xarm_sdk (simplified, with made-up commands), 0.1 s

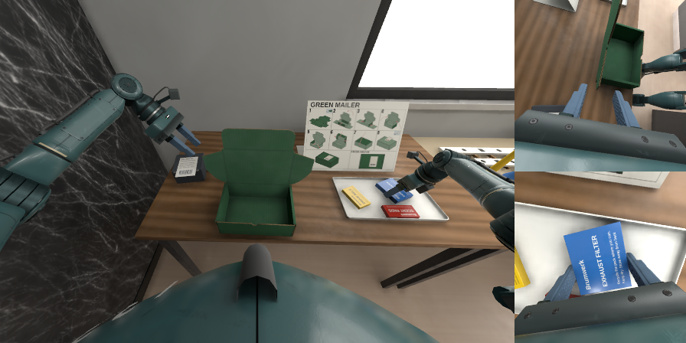R 542 -561 18, 23 9 -97, 35 -94 0, 84. L 542 201 238, -6 -60 -80, -100 6 3, 46. Base. Head 0 45. Camera 111 0 564, 71 0 -71, 0 -100 0
right.set_servo_cartesian([541.8, -561.2, 18.5, -179.7, -14.3, 20.4])
right.set_gripper_position(651)
left.set_servo_cartesian([542.3, 200.7, 238.0, 178.1, -36.9, -92.3])
left.set_gripper_position(354)
base.move(0.0, 0.0, 0.0)
head.move(0.0, 45.1)

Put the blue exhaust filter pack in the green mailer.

right.set_servo_cartesian([539.7, -540.2, 30.0, -179.7, -14.3, 18.9])
right.set_gripper_position(617)
base.move(0.1, 0.0, 0.0)
head.move(0.1, 45.0)
